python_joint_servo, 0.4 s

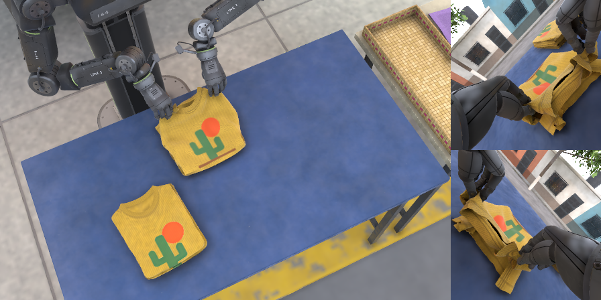R joints -1 19 -52 130 -20 -81 41, 348 -14 873, 14 2 -99, 97 22 14, 0, tips 13 33 106, 18 46 106, 2 46 107, -9 35 99, -23 40 92. L joints 43 59 -93 138 -5 -71 84, 358 140 874, 14 -3 -99, -97 20 -14, 0, tips 12 -33 105, 19 -43 106, 4 -42 106, -11 -38 102, -23 -40 92. Torso joints 781. Base. Camera 1172 -218 2268, -40 19 -90, 50 87 -4
right.servo_j([-0.022, 0.323, -0.910, 2.267, -0.346, -1.407, 0.722])
right.gripper.move(0.000)
right.move_thumb(0.013, 0.033, 0.106)
right.move_index(0.018, 0.046, 0.106)
right.move_middle(0.002, 0.046, 0.107)
right.move_ring(-0.009, 0.035, 0.099)
right.move_little(-0.023, 0.040, 0.092)
left.servo_j([0.743, 1.024, -1.628, 2.405, -0.093, -1.236, 1.472])
left.gripper.move(0.000)
left.move_thumb(0.012, -0.033, 0.105)
left.move_index(0.019, -0.043, 0.106)
left.move_middle(0.004, -0.042, 0.106)
left.move_ring(-0.011, -0.038, 0.102)
left.move_little(-0.023, -0.040, 0.092)
torso.move(0.781)
base.move(0.000, 0.000, 0.000)

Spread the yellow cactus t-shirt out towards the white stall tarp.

right.servo_j([-0.017, 0.316, -0.897, 2.281, -0.344, -1.413, 0.705])
right.move_thumb(0.020, 0.082, 0.074)
right.move_index(0.015, 0.018, 0.091)
right.move_middle(0.004, 0.029, 0.098)
left.servo_j([0.761, 1.030, -1.617, 2.418, -0.071, -1.244, 1.460])
left.move_thumb(0.020, -0.076, 0.075)
left.move_index(0.014, -0.015, 0.090)
left.move_middle(0.004, -0.029, 0.097)
left.move_ring(-0.011, -0.039, 0.102)
